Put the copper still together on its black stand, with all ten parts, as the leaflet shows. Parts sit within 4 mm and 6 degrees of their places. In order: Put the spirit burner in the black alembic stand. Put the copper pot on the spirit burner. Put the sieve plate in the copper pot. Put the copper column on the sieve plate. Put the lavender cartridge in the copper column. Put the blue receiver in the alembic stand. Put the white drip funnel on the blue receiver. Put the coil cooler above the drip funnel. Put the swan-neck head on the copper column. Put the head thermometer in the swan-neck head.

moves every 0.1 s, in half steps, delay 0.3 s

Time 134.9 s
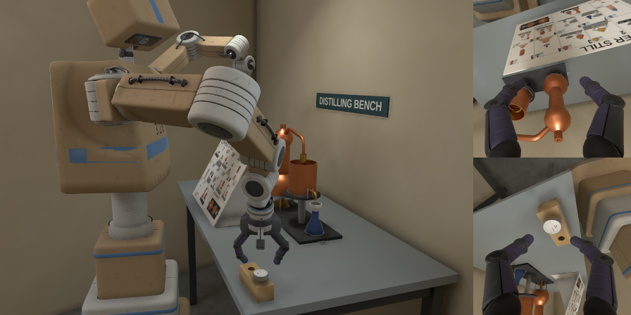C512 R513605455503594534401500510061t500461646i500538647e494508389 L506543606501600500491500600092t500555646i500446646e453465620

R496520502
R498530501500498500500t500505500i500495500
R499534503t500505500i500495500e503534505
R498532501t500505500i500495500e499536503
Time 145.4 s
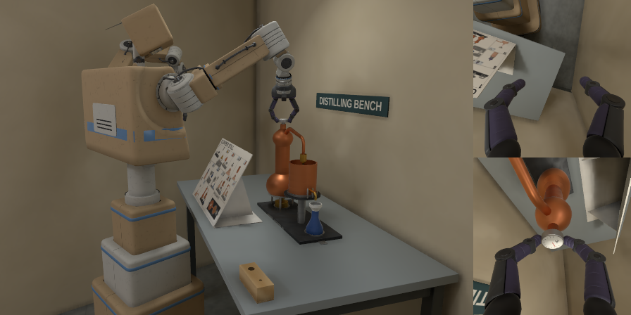C512 R545536611506594534401500515032t500476646i500525646e523470535 L427543707501600500439500579092t500555646i500446646e375465689

R495468489t500495500i500505500
R491468479t500483500i500516500
R476470454t500484500i500515500
R461472430
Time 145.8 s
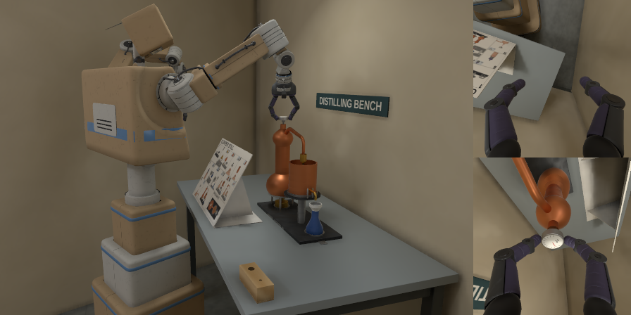C512 R545533611506594534401500515037t500473646i500527647e523469535 L427543707501600500439500579092t500555646i500446646e375465689

R447476414e492488414
R434482408500500502500e486490409
R425492415e487502417
R424498425e489510430
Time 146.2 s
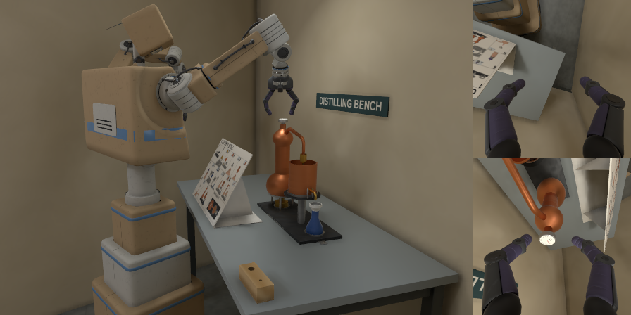C512 R540527601506594534401501515068t500457646i500542647e522466526 L427543707501600500439500579092t500555646i500446646e375465689

R439500447e492510454
R458500468e495504477
R478502485
hold
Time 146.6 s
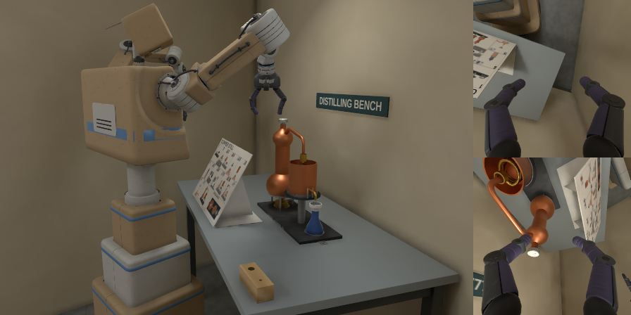C512 R526526584506594535401501515069t500457646i500543647e520466507 L426543707501600500439500579092t500555646i500446646e375465689

hold
hold
hold
hold
